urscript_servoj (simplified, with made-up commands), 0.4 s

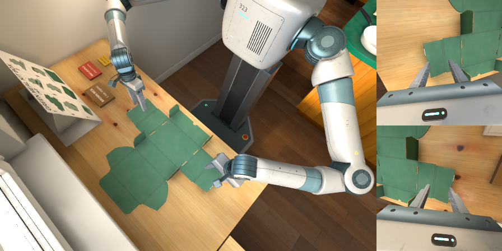R joints 55 55 -72 115 76 -75 57, 513 -235 69, 1 27 -96, -1 -96 -27, 60. L joints 52 53 -66 114 75 -78 55, 515 231 68, 0 -27 -96, 0 -96 27, 60. Torso joints 774. Base. Camera 832 271 983, -39 -26 -88, -68 73 9
right: servoj([0.9646, 0.9548, -1.2542, 2.0041, 1.3293, -1.3044, 0.9890])
right: rq_move(135)
left: servoj([0.8993, 0.9253, -1.1585, 1.9887, 1.3170, -1.3656, 0.9555])
left: rq_move(135)
set_torso([0.774])
set_base([0.000, 0.000, 0.0000])

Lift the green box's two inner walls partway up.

right: servoj([0.8336, 1.0228, -1.2061, 1.8966, 1.4989, -1.0605, 0.7232])
left: servoj([0.7670, 0.9872, -1.0991, 1.8826, 1.4744, -1.1375, 0.7075])
set_base([0.000, 0.000, 0.0001])
